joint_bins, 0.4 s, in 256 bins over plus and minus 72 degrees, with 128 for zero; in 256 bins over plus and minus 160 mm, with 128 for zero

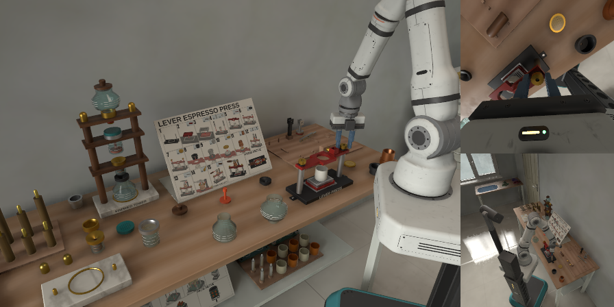R joints 47 16 142 -1 22 28, 278 -237 144, -1 0 -100, -96 -28 1, 32. Torso joints 539. Base. Camera 308 952 717, 29 -83 -47, -95 -32 -2

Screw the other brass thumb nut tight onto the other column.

128 128 128 129 127 81 74 128 128 128 128
